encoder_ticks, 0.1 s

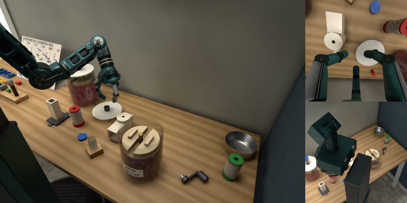R joints 59 18 97 -41 -109 -112, 218 -364 167, -1 6 -100, 82 58 2, 46, tips 0 -31 152, 27 16 153, -27 16 153. Torso joints 780. Base. Camera -533 -532 671, 81 -3 -58, -4 -100 0
2724,2250,3153,1578,812,777,46,0,-31,152,27,16,153,-27,16,153,780,0,0,2048

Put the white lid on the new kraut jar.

2632,2229,3117,1583,841,854,47,0,-32,152,27,16,153,-27,16,153,780,0,0,2048
